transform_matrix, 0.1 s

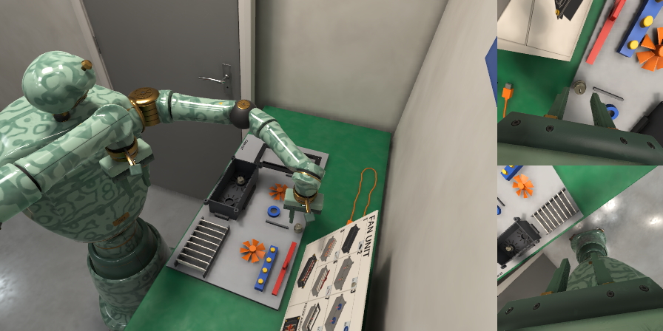R 312 30 293, 0 1 -100, -4 -100 -1, 40. L 617 360 68, 0 0 -100, -88 -48 1, 40. Camera 887 -198 918, -46 53 -71, 76 65 -1
right matrix: 0.999 -0.044 0.004 0.312 -0.044 -0.999 0.008 0.030 0.004 -0.008 -1.000 0.293; gripper: 0.040
left matrix: 0.481 -0.877 -0.004 0.617 -0.877 -0.481 -0.005 0.360 0.002 0.006 -1.000 0.068; gripper: 0.040

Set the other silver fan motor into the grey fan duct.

left matrix: 0.481 -0.877 -0.005 0.617 -0.877 -0.481 0.000 0.361 -0.002 0.004 -1.000 0.058
